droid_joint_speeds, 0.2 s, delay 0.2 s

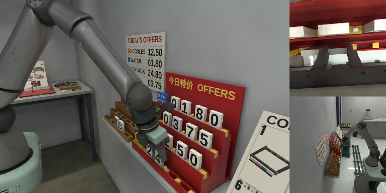R joints 18 28 -24 113 46 34 -77, 482 -286 63, 34 1 -94, 2 -100 0, 36. Torso joints 504. Base. Camera 184 -683 408, 50 82 -28, 85 -52 0

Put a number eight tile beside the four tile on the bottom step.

[-0.06, -0.07, -0.07, -0.02, -0.10, 0.08, 0.10, 0.55, 0.001, 0.000, 0.000, 0.00]
